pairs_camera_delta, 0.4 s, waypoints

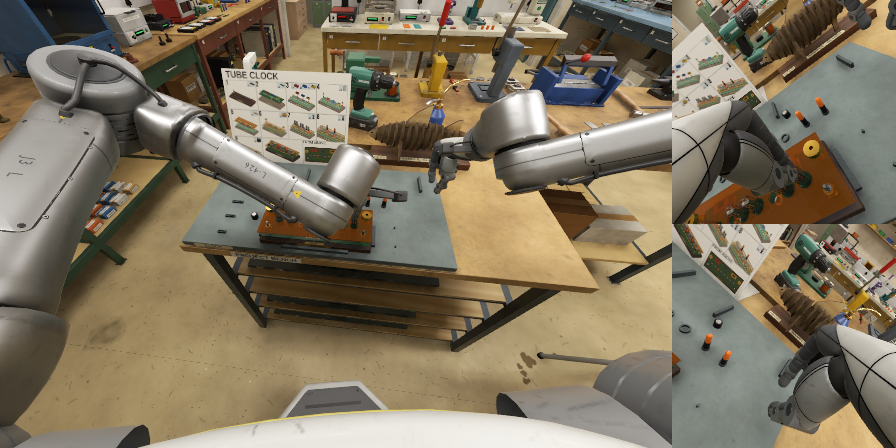R 243 -100 584, 0 65 76, -6 -76 64, 10, tips 15 32 134, 17 70 135, 7 47 80, -11 43 71. L 46 -28 591, 0 63 77, -8 77 -63, 0, tips 17 -44 134, 18 -55 135, 7 -47 79, -11 -44 70. Base. Head -4 50. Camera 551, 0 -64 -77

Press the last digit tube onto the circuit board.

R: position x=+0 y=+0 z=+0 rotation rx=+0.0 ry=+0.3 rz=+0.3 grip=+1 thumb thumb_x=+0 thumb_y=+0 thumb_z=+0 index index_x=+0 index_y=+0 index_z=+0 middle middle_x=+0 middle_y=+0 middle_z=+0 ring ring_x=+0 ring_y=+0 ring_z=+0 | L: position x=+0 y=+11 z=+12 rotation rx=-0.4 ry=+0.1 rz=+0.1 thumb thumb_x=+4 thumb_y=-33 thumb_z=-15 index index_x=+6 index_y=+31 index_z=-17 middle middle_x=+0 middle_y=+0 middle_z=-6 ring ring_x=+0 ring_y=-1 ring_z=-5 | base forward=+0 left=+0 turn_left=+0.0
